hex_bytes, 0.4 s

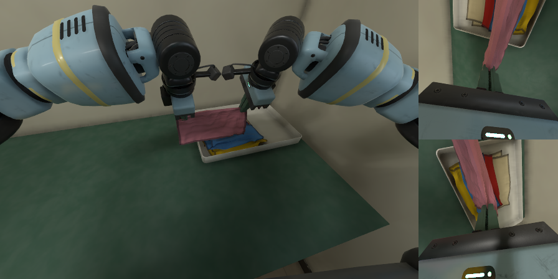R 112 253 402, -12 91 40, -21 -42 88, 2. L -78 252 355, -10 92 39, 22 40 -89, 2. Base. Head -5 45. Camera 448, 0 71 71, 100 0 0

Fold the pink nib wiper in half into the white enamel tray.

5E6A9A9346C280C7D9FFFA1A59692C9537FB7D9FBD800800800800800
